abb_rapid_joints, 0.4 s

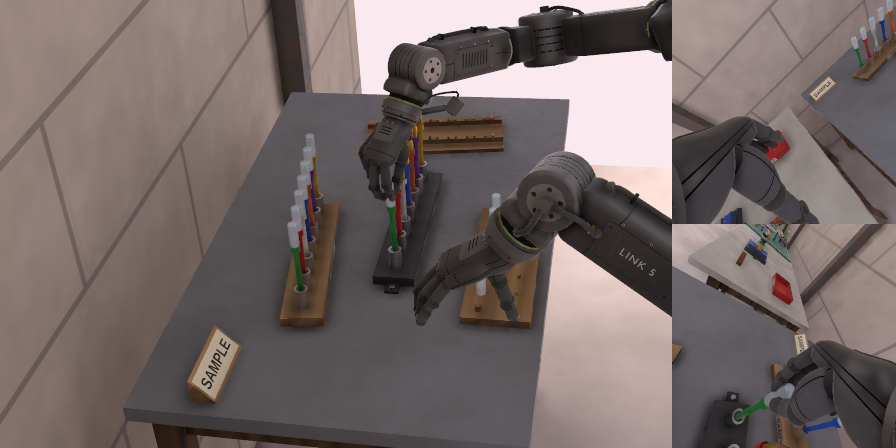R joints 67 31 -65 92 77 -63 -10, 551 -31 966, 1 4 -100, 44 90 4, 6, tips 11 29 104, 20 46 105, 6 50 106, -8 36 47, -18 35 43. L joints -66 73 94 125 88 -81 18, 364 437 1117, 0 0 -100, -100 0 0, 81, tips 13 10 103, 18 -89 104, 3 -90 105, -11 -90 102, -24 -88 86. Torso joints 725. Base. Camera 217 1435 1929, 23 -80 -56, -97 -22 -9
T_ROB_R: MoveAbsJ [66.6,31.5,-65.3,92.4,77.3,-63.5,-10.3], vmax, fine, tool0;
T_ROB_R: g_MoveTo 5.9;
T_ROB_R: Set_thumb [11.5,29.1,103.9];
T_ROB_R: Set_index [19.8,45.6,104.6];
T_ROB_R: Set_middle [5.6,49.5,105.7];
T_ROB_R: Set_ring [-8.5,36.2,47.3];
T_ROB_R: Set_little [-18.2,34.8,42.9];
T_ROB_L: MoveAbsJ [-66.0,72.9,93.8,125.2,88.2,-80.8,18.3], vmax, fine, tool0;
T_ROB_L: g_MoveTo 80.6;
T_ROB_L: Set_thumb [12.6,10.4,103.3];
T_ROB_L: Set_index [17.7,-89.1,104.2];
T_ROB_L: Set_middle [3.4,-89.6,105.2];
T_ROB_L: Set_ring [-10.5,-90.1,102.1];
T_ROB_L: Set_little [-23.6,-87.9,85.7];
Set_torso [725.1];
Set_base [0.0,0.0,0.0];

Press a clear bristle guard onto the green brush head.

T_ROB_R: MoveAbsJ [66.2,31.3,-65.6,92.0,76.9,-63.2,-10.5], vmax, fine, tool0;
T_ROB_R: g_MoveTo 9.9;
T_ROB_R: Set_thumb [11.5,26.7,104.3];
T_ROB_R: Set_index [19.6,48.3,105.1];
T_ROB_R: Set_middle [5.4,52.0,105.8];
T_ROB_R: Set_ring [-8.7,35.6,46.9];
T_ROB_R: Set_little [-17.6,34.0,43.5];
Set_base [0.0,-0.1,0.0];
